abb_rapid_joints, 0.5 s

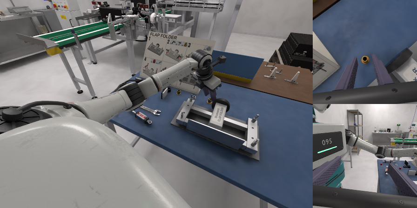R joints 44 34 -18 104 -47 89 -40, 349 -67 316, -40 91 -11, 91 39 -14, 128. L joints 59 28 -38 65 -132 77 3, 703 261 51, 48 -14 -87, -27 -96 0, 40. Torso joints 357. Base. Camera 127 61 482, 50 54 -67, 73 -68 0
T_ROB_R: MoveAbsJ [44.1,33.8,-18.4,103.8,-46.8,88.9,-40.1], vmax, fine, tool0;
T_ROB_R: g_MoveTo 128.0;
T_ROB_L: MoveAbsJ [59.2,27.8,-38.4,65.4,-132.4,76.8,2.7], vmax, fine, tool0;
T_ROB_L: g_MoveTo 39.6;
Set_torso [356.8];
Set_base [0.0,0.0,0.0];

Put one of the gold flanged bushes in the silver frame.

T_ROB_L: MoveAbsJ [58.2,26.1,-39.4,60.9,-133.1,72.4,1.1], vmax, fine, tool0;
